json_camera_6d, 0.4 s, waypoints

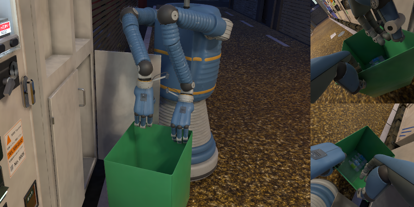R -38 85 1864, 1 52 85, -11 85 -52, 41, tips 26 41 198, 37 108 200, 7 108 200, -22 108 194. L 128 200 1901, 1 84 54, 22 -53 82, 0, tips 26 -59 197, 37 -82 199, 8 -86 199, -22 -88 194. Camera 1355, 3 -93 -36
{"right": {"position": [-0.038, 0.085, 1.864], "rotation": [0.994, 0.088, -0.069, -0.111, 0.848, -0.519], "gripper": 0.041, "thumb": [0.026, 0.041, 0.198], "index": [0.037, 0.108, 0.200], "middle": [0.007, 0.108, 0.200], "ring": [-0.022, 0.108, 0.194]}, "left": {"position": [0.128, 0.200, 1.901], "rotation": [-0.975, -0.114, 0.190, 0.221, -0.528, 0.820], "gripper": 0.000, "thumb": [0.026, -0.059, 0.197], "index": [0.037, -0.082, 0.199], "middle": [0.008, -0.086, 0.199], "ring": [-0.022, -0.088, 0.194]}}

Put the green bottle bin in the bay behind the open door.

{"right": {"position": [-0.031, 0.100, 1.914], "rotation": [0.953, 0.153, -0.261, -0.260, 0.853, -0.453], "gripper": 0.041, "thumb": [0.026, 0.041, 0.198], "index": [0.037, 0.108, 0.200], "middle": [0.007, 0.108, 0.200], "ring": [-0.022, 0.108, 0.194]}, "left": {"position": [0.128, 0.199, 1.900], "rotation": [-0.978, -0.115, 0.177, 0.211, -0.532, 0.820], "gripper": 0.000, "thumb": [0.034, -0.091, 0.184], "index": [0.036, -0.068, 0.193], "middle": [0.008, -0.079, 0.196], "ring": [-0.022, -0.083, 0.192]}}
